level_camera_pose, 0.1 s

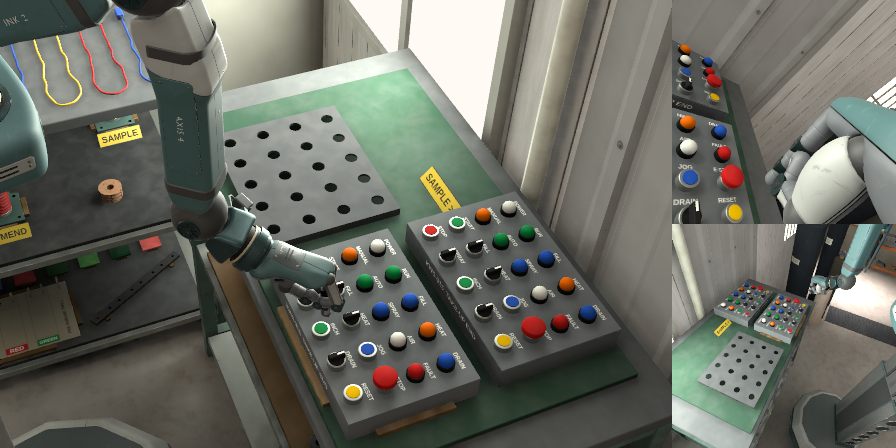R 7 1066 851, 28 96 -8, 92 -30 -26, 0, tips 21 44 80, 17 47 124, 6 44 74. Camera 1276, 2 72 69, 100 -2 0
R502767463528596492592470474000t500500500i500500500m500500500

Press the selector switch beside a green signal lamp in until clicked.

R503773474529596494594470483000t500501500i500501501m500500501
